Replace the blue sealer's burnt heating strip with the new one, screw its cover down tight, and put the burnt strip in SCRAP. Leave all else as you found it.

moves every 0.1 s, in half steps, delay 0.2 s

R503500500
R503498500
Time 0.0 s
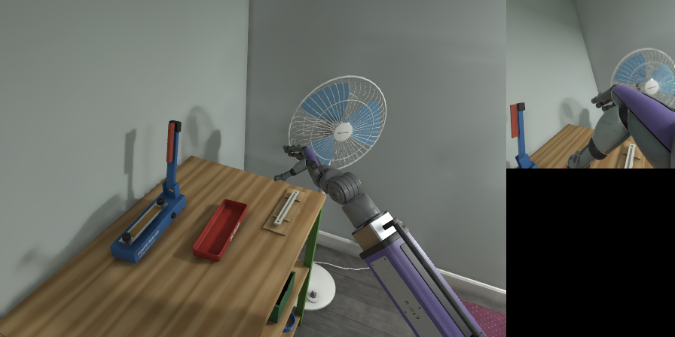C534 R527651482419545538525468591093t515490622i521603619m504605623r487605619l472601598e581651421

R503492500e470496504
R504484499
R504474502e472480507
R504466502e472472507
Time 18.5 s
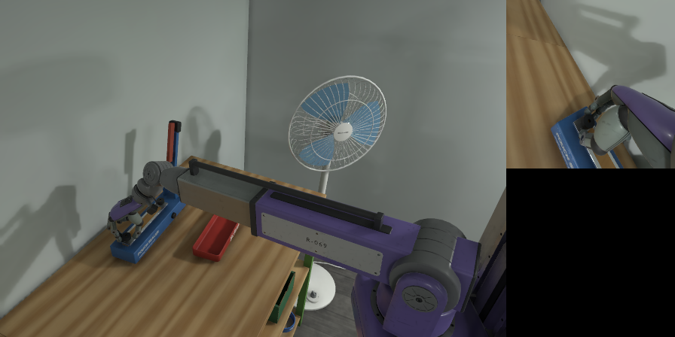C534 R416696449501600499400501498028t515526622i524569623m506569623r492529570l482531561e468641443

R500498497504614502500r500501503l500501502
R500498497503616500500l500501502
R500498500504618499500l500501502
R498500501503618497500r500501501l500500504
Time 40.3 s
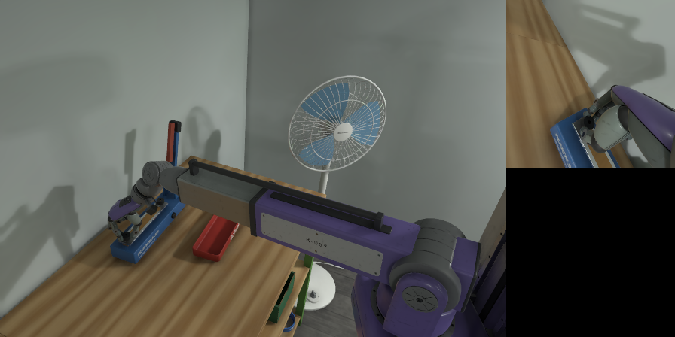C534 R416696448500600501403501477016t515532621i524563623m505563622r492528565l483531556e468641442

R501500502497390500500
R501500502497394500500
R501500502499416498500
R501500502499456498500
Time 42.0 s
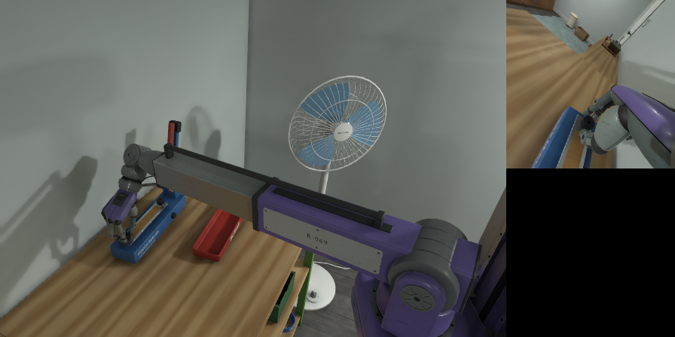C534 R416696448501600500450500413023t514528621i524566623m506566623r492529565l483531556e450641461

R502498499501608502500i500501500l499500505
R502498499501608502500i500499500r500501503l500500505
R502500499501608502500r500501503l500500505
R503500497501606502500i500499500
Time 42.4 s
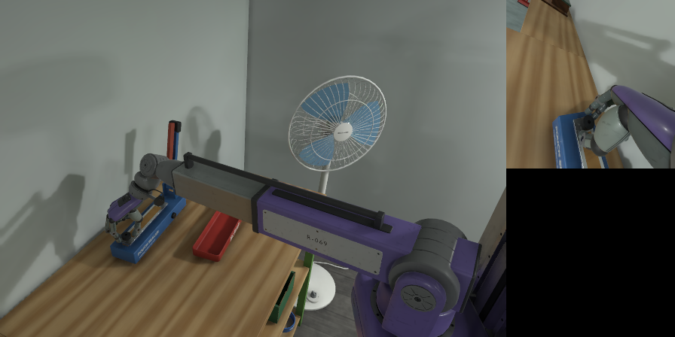C534 R416696448501600500406501467030t515525621i524571623m506569623r491530572l482531564e464641450

R503498497503606503500r500501503
R500498497504602502500l500501502
R499498498503594500500r500500502l500501502
R500498500503562500500
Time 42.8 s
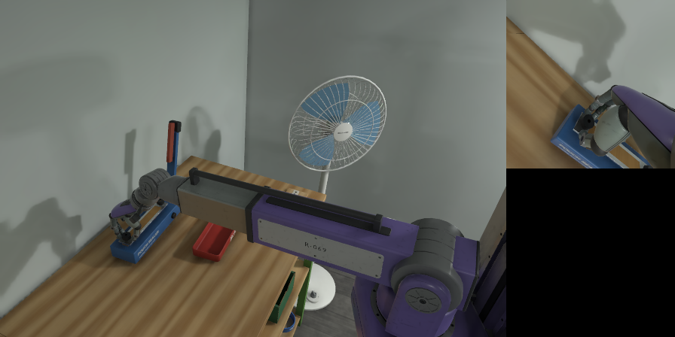C534 R416696448500600499408501540029t515526621i524570623m506569623r492531577l482531568e470641432

R500498500504526502500
Rl500501501
hold
hold
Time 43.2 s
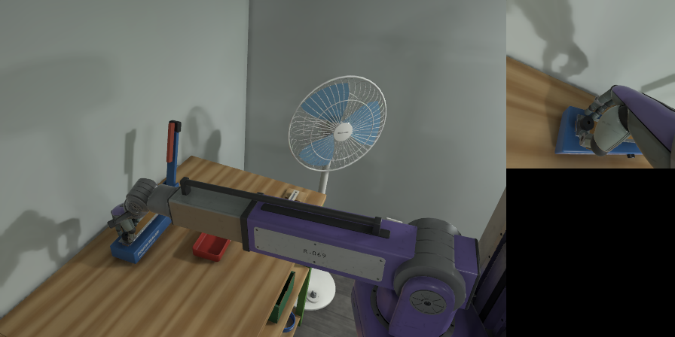C534 R416696448499600500428500570029t515526621i524570623m506569623r492531578l482532570e466641422

Rt500502500i500498500m500497500
R503500500499498498500t500504500i500496500m500496500
R503500500499496498500m500496500
R503500500500492500500t500503500i500496500m500496500
R501500502500478500500t500499500i500496500m500496500
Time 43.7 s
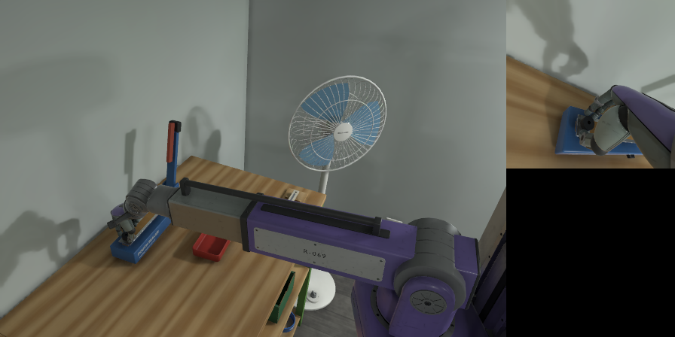C534 R415696448500600500428500569025t515527621i524568623m506567623r492531578l482532570e466641421

R501500502500458500500i500496500m500499500
R503500500500430500500t500507498i500498499m500497498r500500498l501500499
R503500500498406501500t501516495i499494498m500493497r500499496l501499496
R503500500498394501500t502522492i498490497m499490496l502499496
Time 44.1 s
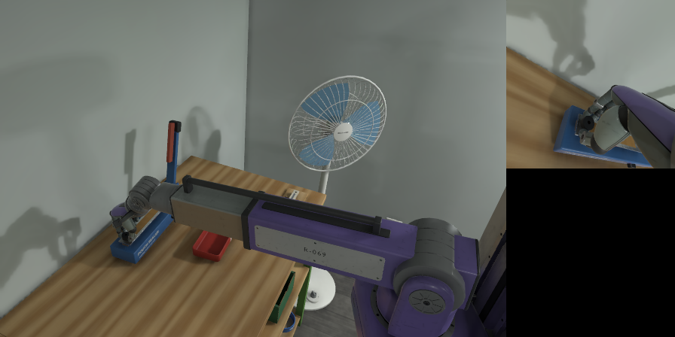C534 R415696448501600500418500557021t515527622i524564623m506564623r492531578l482532570e467641425

R501500502498392501500t502519493i498489497m499490496r500499496l502499496
R501498502498390501500t502519493i498489497m500490496r500499496l502500496
R501498502498388501500r500499496l501499496
R503500500497390500500r500499496l501499496
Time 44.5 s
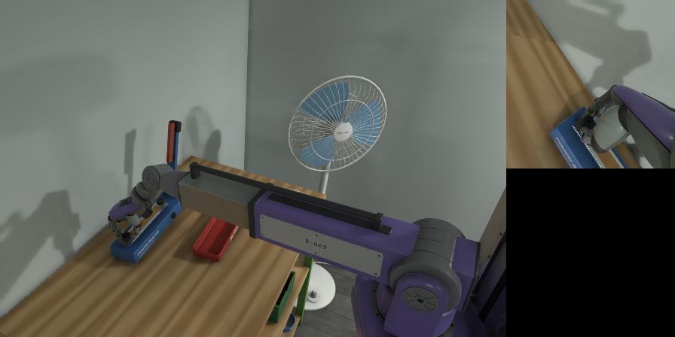C534 R416696448501600501400501492017t515531621i523564623m505562622r492530575l483531566e469641441

R503500500497392500500i499489497r500499496l500499496
R503498500497396500500r500499496
R503498500499406498500r500499496l500500498
R502498499499440498500r500499496l500501498
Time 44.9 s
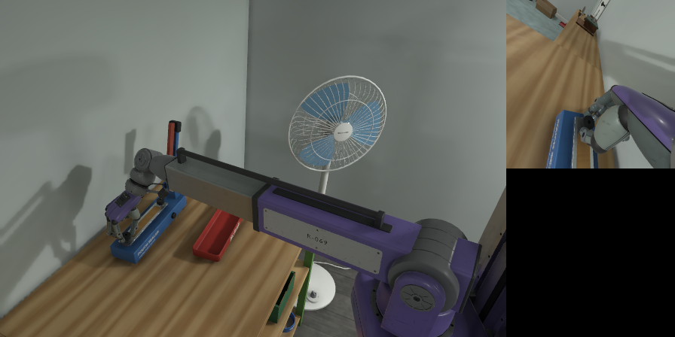C534 R415696448500600501434501425017t515531621i523564623m506562622r492529570l484530561e457641457

R503498500
R503498500499494498500
R503496500t501513496i499493499m499494498r500500497l501500499
hold
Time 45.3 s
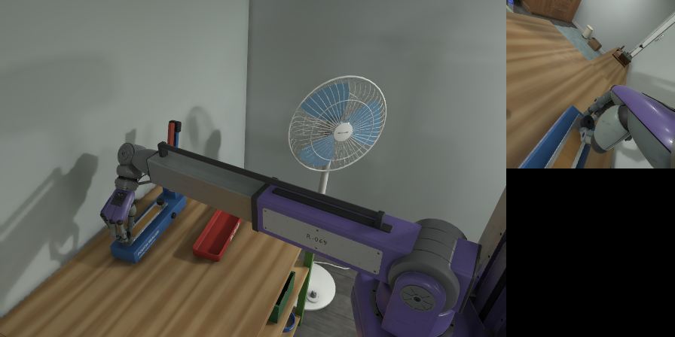C534 R415695448499600500473500404017t515531621i524564622m507562622r492528566l483531558e446640462

hold
Ri499492498r500501498
hold
hold
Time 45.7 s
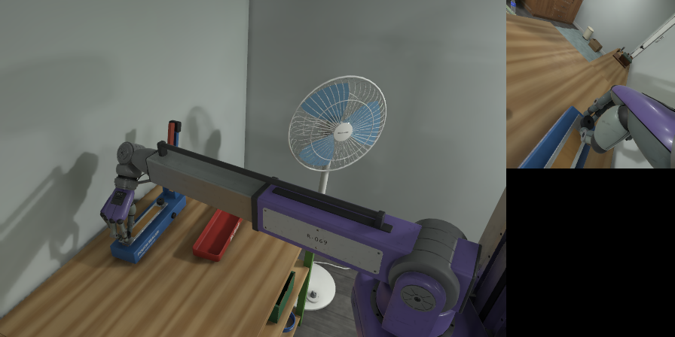C534 R416695448500600500473500404018t515531621i524564623m506563622r492528565l484531556e445640462

hold
hold
R503500500
hold
hold
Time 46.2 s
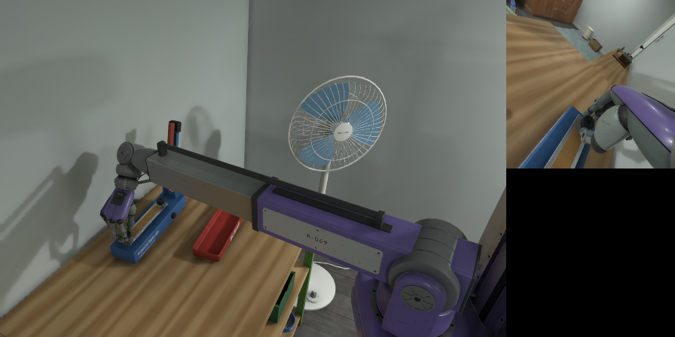C534 R416695448500600500473500404018t515531621i524564623m506563622r493529564l484531556e445640462

R503488500
R504478499500502500500
R510472490500508500500
R517474476500518500500
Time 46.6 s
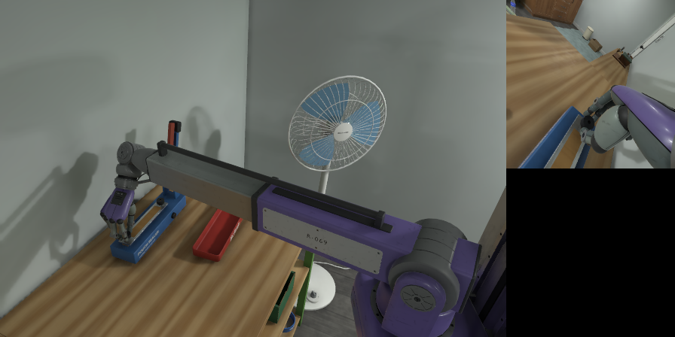C534 R416694448500600500473500404018t515531621i524564623m506563622r493529564l484531556e445639462

R526484459500526500500
R536494445500532500500
R539502437500536500500t501516494i499492498m500492497l500500501
R539506437500538500500t502518493i498490497m500491496
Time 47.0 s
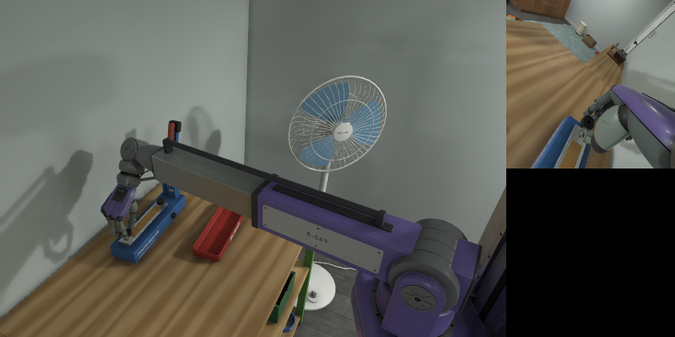C534 R418689444500600500463500407018t515531621i524564623m506563622r493529564l484531556e451635457

R539510437500536500500t502520492i498489497m500490496
R539514440498536501500
R537522441498536501500
R536530445500536500500r499500499
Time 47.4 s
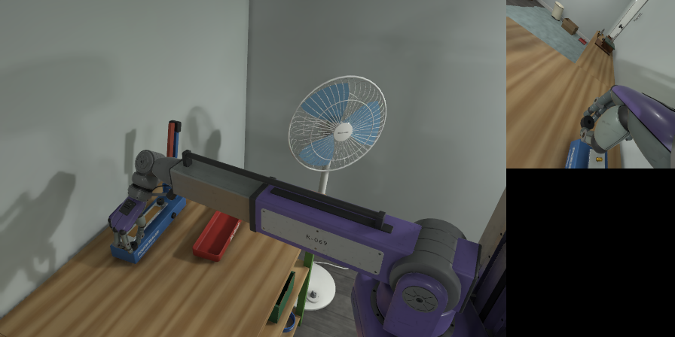C534 R426690431500600500440500420017t515531621i524564623m506562622r493529564l483531556e466636443

R532540451500536500500
R529548456500536500500
R522556467500536500500
R516558479501534502500
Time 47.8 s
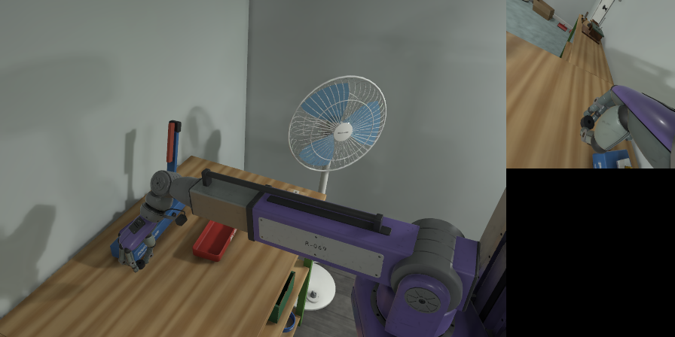C534 R433696420500600500422500438017t515532621i524564623m506563622r492529564l483531556e479641428

R510554487501528502500
R505542493500518500500
R503532500500510500500
R504524502t502516495i499491498m500492497
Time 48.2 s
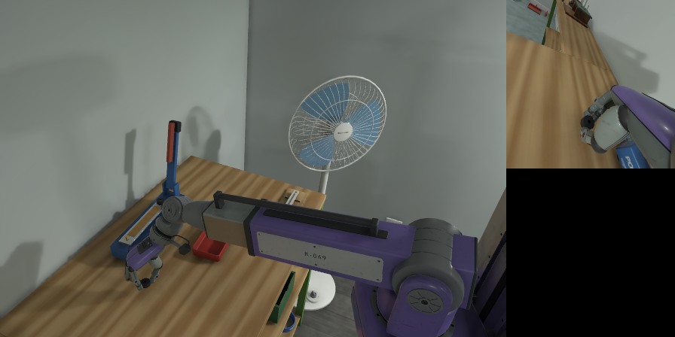C534 R436707415500600500409500458017t515532621i524564623m506563622r492528564l483531556e486650419

R503514500t501512496i499492498m500493497
hold
hold
Rt502513495i499493498
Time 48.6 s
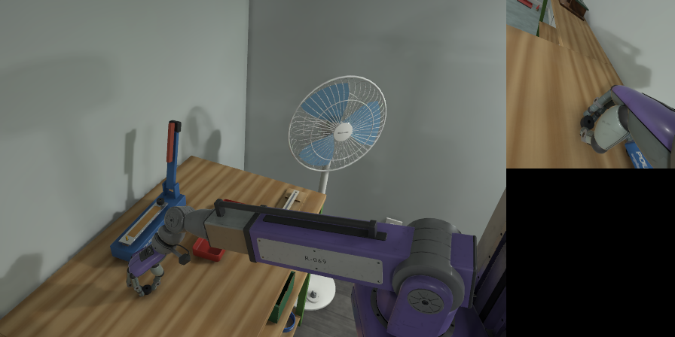C534 R436712415500600500408500462017t515531621i524564623m506563622r492528564l483531556e487655418

hold
Rt501507498i499497499m500497499
Rt499500500i499500500m500501500r500501500
R501500502t499499500i500501500r500501500
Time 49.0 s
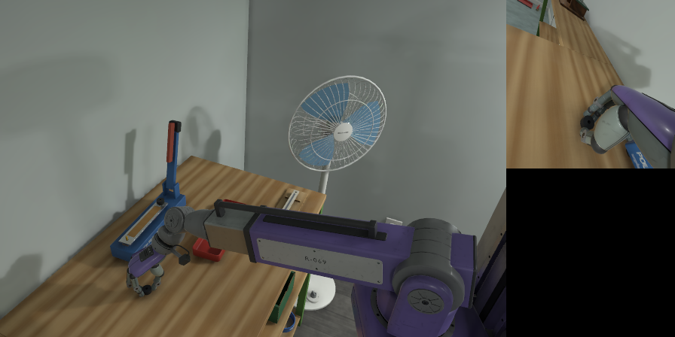C534 R436712415500600500408500462017t515531621i524564622m506562622r492528564l483531556e487655418

Rr500500499
Rt500499500i500501500m500501500r500499499
Rt500499500i500501500
Rt500495500i500505500m500506500r500500501l500500501
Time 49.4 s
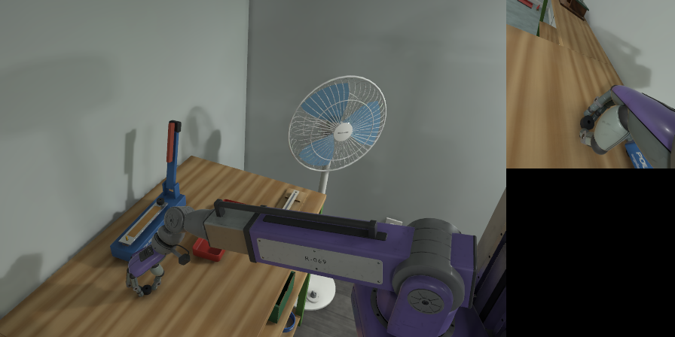C534 R436712415500600500408500462021t515529621i524565623m506564622r492529565l483531557e487654418

Rt500494500i500506500m500508500r499501506l500500502
Rl500500508
Ri500503500l500500508
Rr500501504l500501510
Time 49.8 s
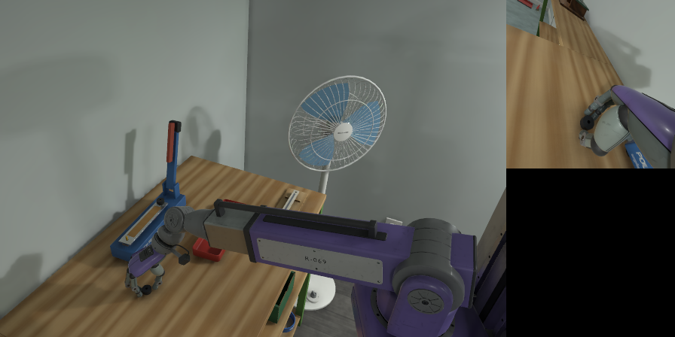C534 R436712415500600500408500462029t515525621i524570623m507569623r492529566l483531557e487654418

Rr500501503
Rr500501503
R503500500r500501503
R503488500500502500500r500501503l500501502
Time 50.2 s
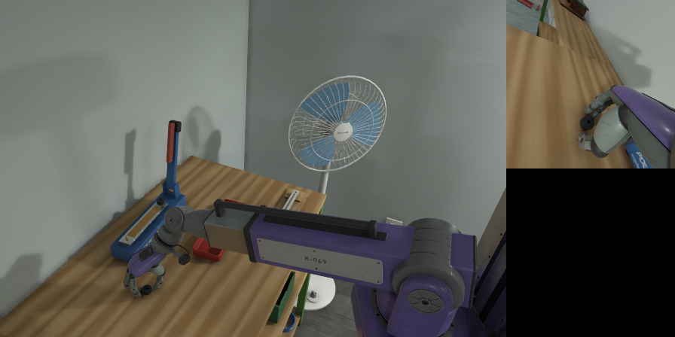C534 R436712415500600500408500462035t515523621i524573623m507573623r492530574l482531567e487654418

R503466503500508500500l500501502
R502448512500516500500
R500438523500528500500
R499438540500536500500
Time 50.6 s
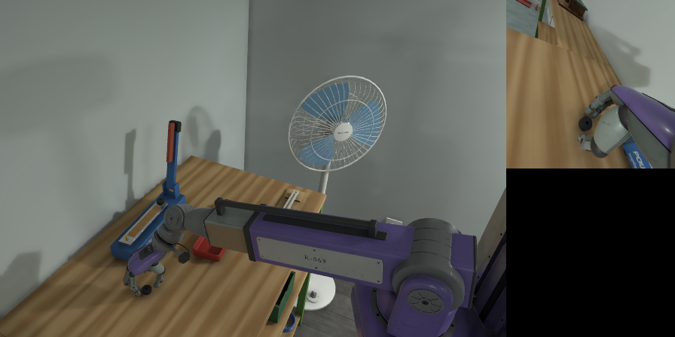C534 R436709415500600500407500464035t515522621i524573623m507573623r492531578l482532570e487652418

R500446554500538500500
R499458565501538502500
R497466572501540502500
R496474575500540500500
